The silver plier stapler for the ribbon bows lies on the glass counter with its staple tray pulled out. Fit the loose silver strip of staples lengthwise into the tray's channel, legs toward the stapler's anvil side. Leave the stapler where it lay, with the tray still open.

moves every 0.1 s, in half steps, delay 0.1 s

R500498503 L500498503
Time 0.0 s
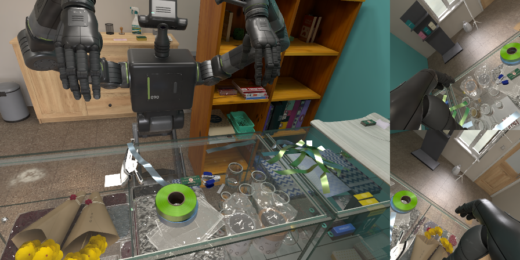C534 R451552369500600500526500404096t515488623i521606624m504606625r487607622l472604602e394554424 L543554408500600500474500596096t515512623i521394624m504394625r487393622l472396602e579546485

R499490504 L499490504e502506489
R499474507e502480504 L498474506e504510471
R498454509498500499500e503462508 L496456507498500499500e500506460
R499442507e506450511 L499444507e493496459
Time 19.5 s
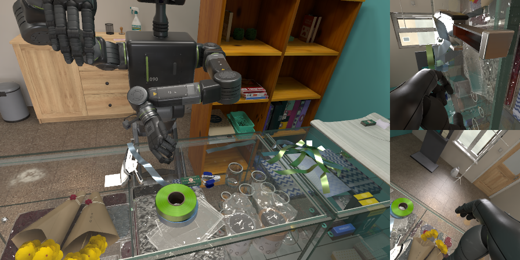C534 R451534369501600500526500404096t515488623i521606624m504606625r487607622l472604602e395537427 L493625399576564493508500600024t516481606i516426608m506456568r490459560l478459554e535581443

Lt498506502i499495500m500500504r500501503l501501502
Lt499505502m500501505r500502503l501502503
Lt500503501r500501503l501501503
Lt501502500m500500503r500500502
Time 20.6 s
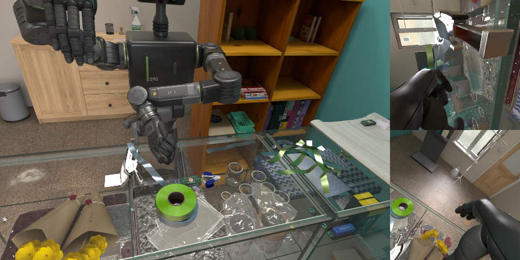C534 R451534369500600500526500404096t515488623i521606624m504606625r487607622l472604602e395536427 L493625400576564494508500600032t516486608i516421608m506456574r490460566l478461559e535580443

L502478501500506506500t503499500
L503478503501512511500t500499499e533482505
L505484504503520521500t499494499i501505500e550480509
L506486502506528529500t499489499i501511500
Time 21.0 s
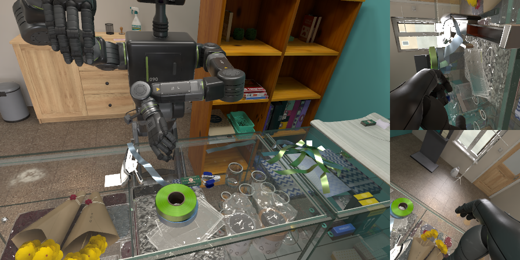C534 R451535369501600500526500404096t515488623i521606624m504606625r487607622l472604602e396537427 L493622399571570488516500599030t518484607i516422608m506456574r490460566l478461559e540577444

L504486501510536535500t499489499i501511500
L503488503513542540500t500490499i501510500
L504488501516544543500
L506490502520546541500
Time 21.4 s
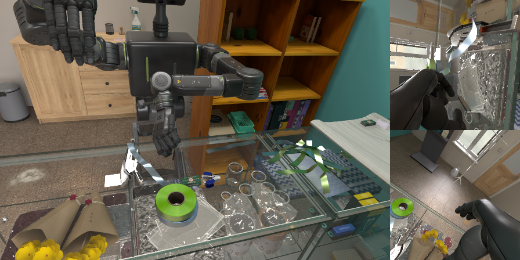C534 R451534369501600500526500404096t515488623i521606624m504606625r487607622l472604602e396537427 L493620399546586479542500591010t517471606i517435608m506456574r490460566l478461559e558579450

L504494501523546538500t500504500
L504494501525548535500t500503499i501504498m500500498r500500498l500500499
L503494500528550532500t500499500i500501500m500500501r500500501l501500500
L503496500529550531500t500499500i500501500m500500501r500500501
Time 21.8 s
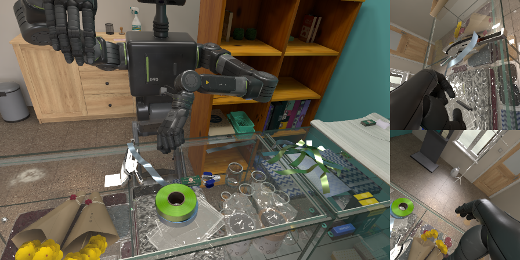C534 R451534369500600500526500404096t515488623i521606624m504606625r487607622l472604602e395537427 L492620399518597485569499572010t517472606i518438607m506456573r490460565l479461559e571584457

L504498498529550528500t500497499i500503499m500500498r500499498l500499499
L504498498530552523500t500499500i500499500m500499500r500499500l500500501
L501498498530554518500t500498500i500501500m500500499r500500499l500499500
L499502502529556515500t500499501i499498501m500500502r500501501l500500501
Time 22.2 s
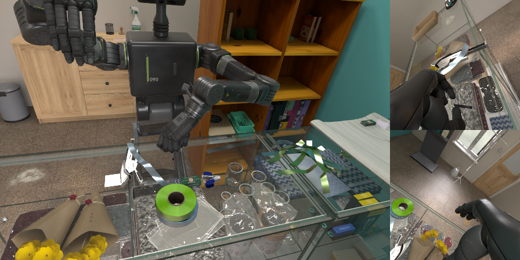C534 R451534369500600500526500404096t515488623i521606624m504606625r487607622l472604602e395537427 L492620399500600502590499543008t517470606i518438607m506456573r490459565l479461559e570588458

L499504502528554511500i500499500
L500504503526552507500r500500501
L500504503521544503500
L500504503517534502500
